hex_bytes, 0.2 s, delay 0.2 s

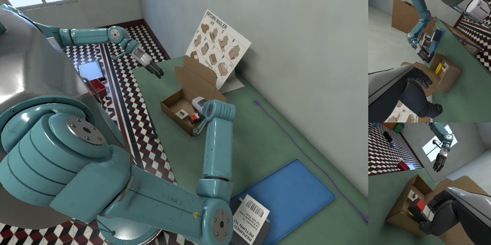R 57 559 465, 10 96 26, -45 -19 87, 30, tips 15 24 124, 21 68 125, 4 68 125. L -150 520 698, 42 90 14, -67 20 72, 55, tips 15 -12 124, 21 -82 125, 4 -82 125. Base. Camera 1467, -2 79 61, 100 2 0

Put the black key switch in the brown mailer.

866A458768008326C9D8A8008008008008008008008008008008008008008008006D8800800800800800800800800800800800800
